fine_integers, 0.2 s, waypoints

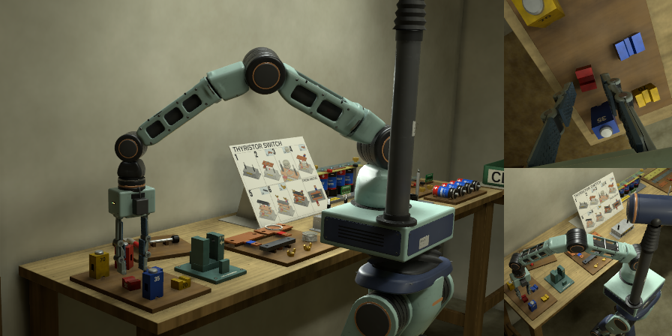R 446 443 75, -1 0 -100, -22 -98 1, 44. Base. Camera -727 1470 581, 61 -77 -17, -78 -63 3
44637,44262,7493,31178,-3439,-81,4361,0,0,0

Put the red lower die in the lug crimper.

44640,44173,7172,31208,-3453,-61,4362,-1,4,-3
